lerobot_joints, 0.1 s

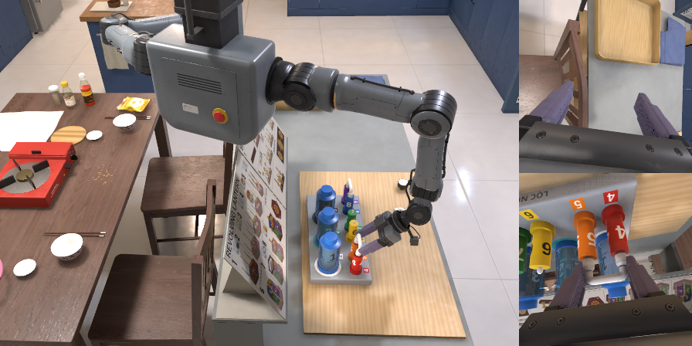R joints 10 95 -89 95 -32 42 -30, 13 -475 151, -27 67 -69, -93 -37 0, 62. L joints 76 63 -86 96 -48 -12 -46, 609 327 329, 52 -22 -83, 19 -91 36, 94. Torso joints 606. Base. Camera -1018 -620 1304, 68 33 -65, 42 -91 -2
{"right_j1.pos": 9.7, "right_j2.pos": 94.9, "right_j3.pos": -88.5, "right_j4.pos": 95.5, "right_j5.pos": -32.0, "right_j6.pos": 41.5, "right_j7.pos": -29.6, "right_grip.pos": 66, "left_j1.pos": 76.0, "left_j2.pos": 62.7, "left_j3.pos": -85.9, "left_j4.pos": 96.3, "left_j5.pos": -47.8, "left_j6.pos": -11.9, "left_j7.pos": -45.8, "left_grip.pos": 100, "t1.pos": 606.1, "forward.pos": 0.0, "left.pos": 0.0, "turn_left.pos": 0.0}

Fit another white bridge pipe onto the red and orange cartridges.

{"right_j1.pos": 9.4, "right_j2.pos": 93.0, "right_j3.pos": -88.8, "right_j4.pos": 94.0, "right_j5.pos": -31.1, "right_j6.pos": 41.1, "right_j7.pos": -29.3, "right_grip.pos": 56, "left_j1.pos": 76.0, "left_j2.pos": 62.9, "left_j3.pos": -85.9, "left_j4.pos": 96.3, "left_j5.pos": -47.9, "left_j6.pos": -11.8, "left_j7.pos": -45.9, "left_grip.pos": 100, "t1.pos": 605.7, "forward.pos": 0.0, "left.pos": 0.0, "turn_left.pos": 0.0}
